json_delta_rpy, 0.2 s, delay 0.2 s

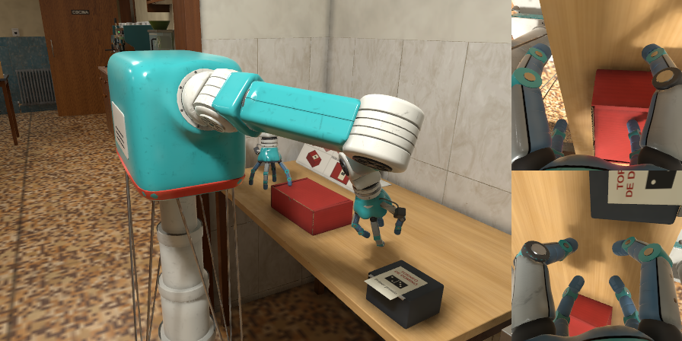R 399 -347 140, 41 2 -91, -68 68 -29, 55, tips 0 -37 123, 32 0 123, 0 32 122, -32 0 122. L 377 179 87, -6 -17 -98, 65 74 -17, 123, tips 0 68 123, 69 0 123, 0 -68 123, -69 0 123. Base. Camera -243 -997 607, 41 85 -34, 90 -43 -1

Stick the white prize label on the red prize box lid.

{"right": {"position": {"x": -39.5, "y": -33.3, "z": 0.3}, "rotation": {"roll": 0.4, "pitch": -3.2, "yaw": 0.0}, "grip": 0.46}}
